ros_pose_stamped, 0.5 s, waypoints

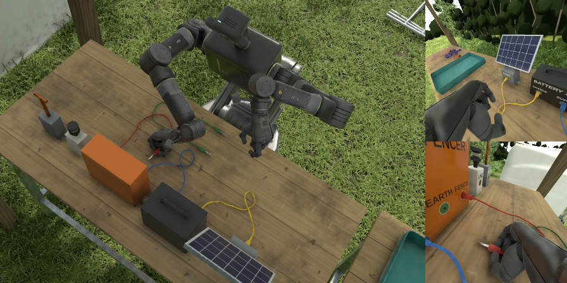R 599 -45 -2, 37 -5 -93, -11 -99 1, 4, tips 17 32 107, 18 59 108, 6 44 74, -10 40 66, -21 39 59. L 518 280 247, 32 -19 -93, -50 -87 0, 15, tips 17 -26 106, 17 -68 108, 7 -43 74, -10 -40 66, -22 -39 60. Base. Camera 1232 537 1527, -45 -24 -86, -56 83 6
right_pose: {position: {x: 0.5990, y: -0.0453, z: -0.0017}, orientation: {x: 0.980, y: -0.055, z: 0.190, w: 0.015}}
right_gripper: {position: 0.0044}
right_thumb: {thumb_x: 0.0171, thumb_y: 0.0318, thumb_z: 0.1066}
right_index: {index_x: 0.0182, index_y: 0.0587, index_z: 0.1082}
right_middle: {middle_x: 0.0065, middle_y: 0.0438, middle_z: 0.0742}
right_ring: {ring_x: -0.0098, ring_y: 0.0401, ring_z: 0.0657}
right_little: {little_x: -0.0215, little_y: 0.0391, little_z: 0.0593}
left_pose: {position: {x: 0.5181, y: 0.2800, z: 0.2475}, orientation: {x: 0.949, y: -0.253, z: 0.181, w: 0.050}}
left_gripper: {position: 0.0147}
left_thumb: {thumb_x: 0.0172, thumb_y: -0.0259, thumb_z: 0.1062}
left_index: {index_x: 0.0171, index_y: -0.0678, index_z: 0.1077}
left_middle: {middle_x: 0.0066, middle_y: -0.0433, middle_z: 0.0740}
left_ring: {ring_x: -0.0099, ring_y: -0.0403, ring_z: 0.0664}
left_little: {little_x: -0.0217, little_y: -0.0394, little_z: 0.0598}
base: {forward: 0.0000, left: 0.0000, turn_left: 0.000}

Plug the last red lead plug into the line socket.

right_pose: {position: {x: 0.5987, y: -0.0463, z: 0.0192}, orientation: {x: 0.981, y: -0.052, z: 0.188, w: 0.009}}
right_gripper: {position: 0.0003}
right_thumb: {thumb_x: 0.0209, thumb_y: 0.0572, thumb_z: 0.0908}
right_index: {index_x: 0.0231, index_y: 0.0353, index_z: 0.0914}
right_middle: {middle_x: 0.0065, middle_y: 0.0439, middle_z: 0.0698}
right_ring: {ring_x: -0.0098, ring_y: 0.0401, ring_z: 0.0619}
right_little: {little_x: -0.0205, little_y: 0.0397, little_z: 0.0555}
left_pose: {position: {x: 0.5179, y: 0.2803, z: 0.2475}, orientation: {x: 0.949, y: -0.253, z: 0.181, w: 0.048}}
left_gripper: {position: 0.0153}
left_thumb: {thumb_x: 0.0164, thumb_y: -0.0253, thumb_z: 0.1067}
left_index: {index_x: 0.0170, index_y: -0.0677, index_z: 0.1077}
left_middle: {middle_x: 0.0066, middle_y: -0.0441, middle_z: 0.0734}
left_ring: {ring_x: -0.0099, ring_y: -0.0402, ring_z: 0.0656}
left_little: {little_x: -0.0213, little_y: -0.0385, little_z: 0.0590}
base: {forward: -0.0002, left: 0.0000, turn_left: 0.000}
